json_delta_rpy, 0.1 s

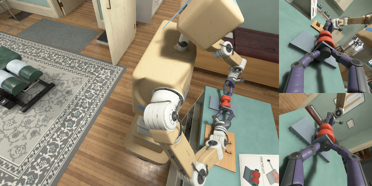R 403 74 910, 20 97 -13, 59 -1 81, 24, tips 0 -21 146, 0 20 146. L 408 215 911, -17 -97 -16, -74 2 67, 26, tips 0 22 146, 0 -21 146. Base. Camera 21 -482 1656, -19 53 -82, 93 37 2

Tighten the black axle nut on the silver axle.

{"right": {"grip": 0.13, "thumb": {"thumb_x": 0.0, "thumb_y": 6.2, "thumb_z": -1.9}, "index": {"index_x": 0.0, "index_y": -9.2, "index_z": -2.4}}, "left": {"position": {"x": 0.4, "y": -0.3, "z": -0.1}, "grip": 0.17, "thumb": {"thumb_x": 0.0, "thumb_y": -5.4, "thumb_z": -1.2}, "index": {"index_x": 0.0, "index_y": 7.7, "index_z": -1.6}}}
